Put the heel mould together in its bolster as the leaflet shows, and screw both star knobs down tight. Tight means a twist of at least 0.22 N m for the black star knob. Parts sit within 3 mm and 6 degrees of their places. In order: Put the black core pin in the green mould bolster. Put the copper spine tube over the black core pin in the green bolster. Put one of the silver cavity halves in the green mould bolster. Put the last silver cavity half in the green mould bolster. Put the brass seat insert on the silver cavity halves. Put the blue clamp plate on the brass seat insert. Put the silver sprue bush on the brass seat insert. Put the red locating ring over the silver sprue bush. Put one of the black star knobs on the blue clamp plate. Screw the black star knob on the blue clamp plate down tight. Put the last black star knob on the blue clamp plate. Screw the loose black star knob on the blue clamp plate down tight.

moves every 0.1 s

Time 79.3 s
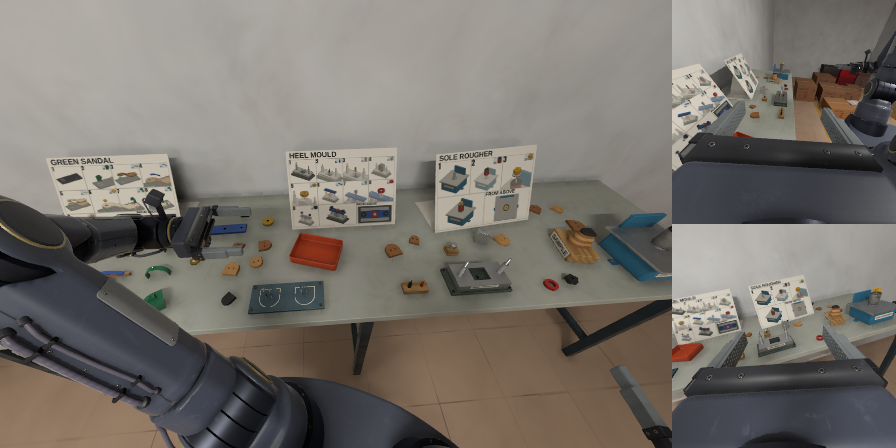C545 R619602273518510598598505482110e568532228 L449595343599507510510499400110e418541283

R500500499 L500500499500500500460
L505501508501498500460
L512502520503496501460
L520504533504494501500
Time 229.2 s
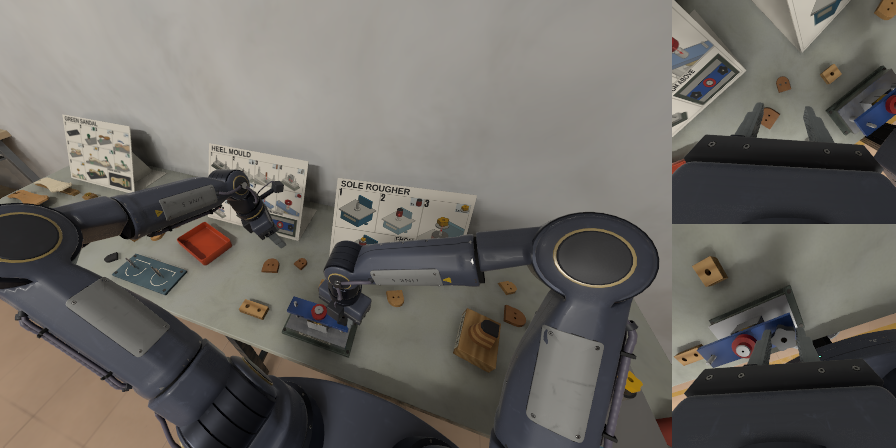C545 R503649315500600500575500434034e568554292 L457634371531594515544500410058e405555296

R501499499500553500500e491489490
R501499499500554500500
R501499499500541500500
R501499499500520500500
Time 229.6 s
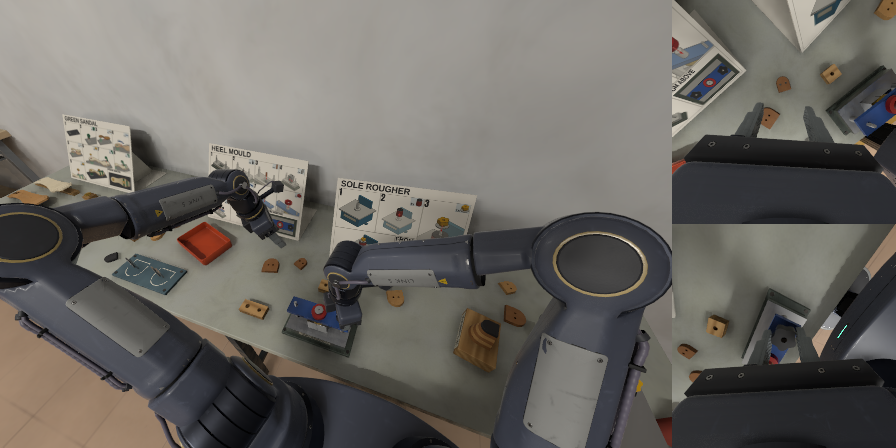C545 R503649315500600500518500402034e564549287 L457634371531594515544500410058e405555296

hold
hold
R501499499501500500514
R501499499501500500510
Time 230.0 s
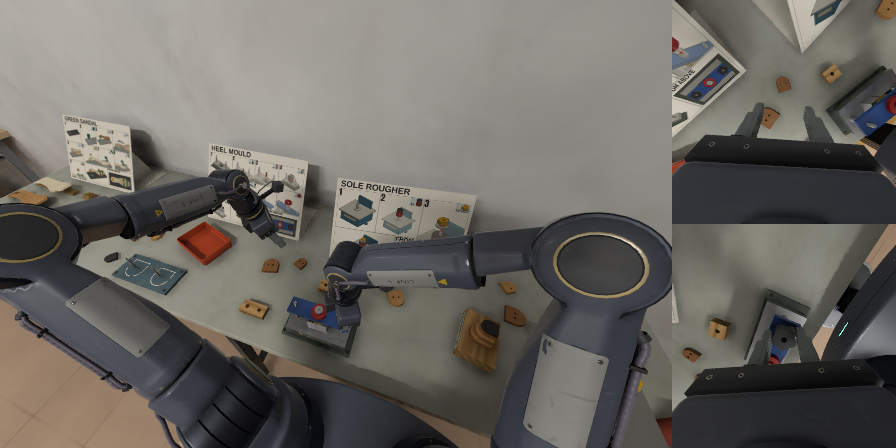C545 R503649315500600500516500401034e564549287 L457634371531594515544500410058e405555296

hold
hold
R500499499500496500500
R500499499500477500500
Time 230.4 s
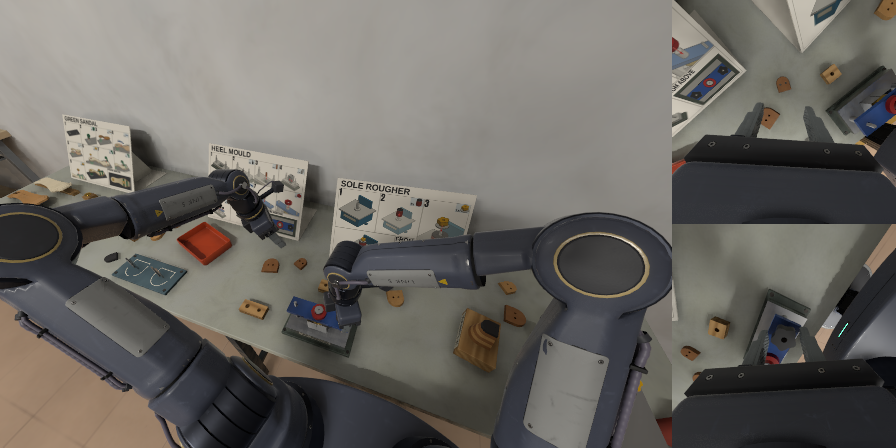C545 R503649315500600500523500403044e564549287 L457634371531594515544500410058e405555296

R501500499500457500500
R501500498500448500500
R500500498500446500500
R501499499500446500500
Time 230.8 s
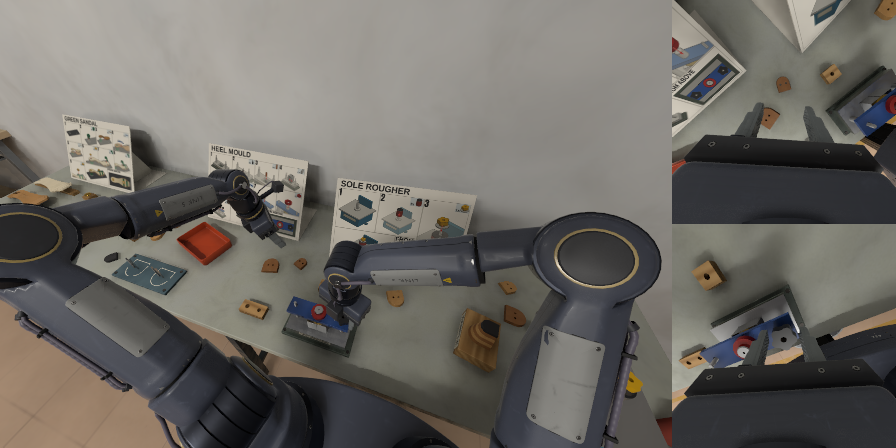C545 R503649315500600500584500446044e568554291 L457634371531594515544500410058e405555296

R501500499500445500500e513517513
R500500499501446500500
R500500499501447500500
R501499498500445500500
